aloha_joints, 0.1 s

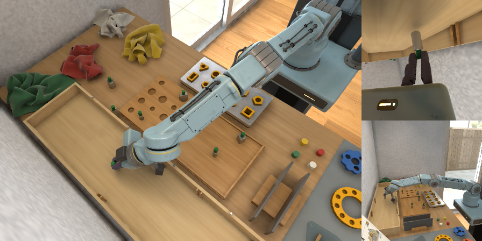R joints -1 72 -20 33 -32 48 43, 881 -155 72, 53 -52 -67, 70 72 0, 11. Torso joints 456. Base. Camera 918 157 737, -35 -36 -87, -68 73 -3
[-0.011, 1.255, -0.353, 0.578, -0.551, 0.832, 0.748, 0.15, 0.456, 0.000, 0.000, 0.000]

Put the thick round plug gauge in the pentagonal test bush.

[-0.012, 1.252, -0.353, 0.576, -0.551, 0.837, 0.744, 0.00, 0.456, 0.000, 0.000, 0.000]
